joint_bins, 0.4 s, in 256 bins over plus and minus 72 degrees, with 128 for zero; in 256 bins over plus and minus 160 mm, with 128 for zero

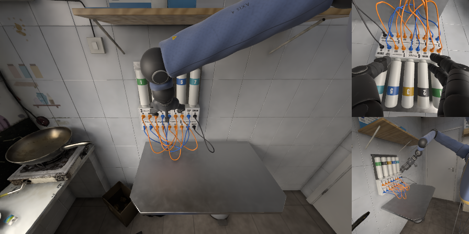R joints 130 9 -109 120 -71 -18 103, 735 130 450, 73 10 -68, -14 99 -1, 96, tips 0 -60 177, 15 59 178, -15 59 178. Torso joints 714. Base. Head 7 31. Camera 146 9 773, 85 11 -51, 13 -99 0

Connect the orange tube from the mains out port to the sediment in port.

done
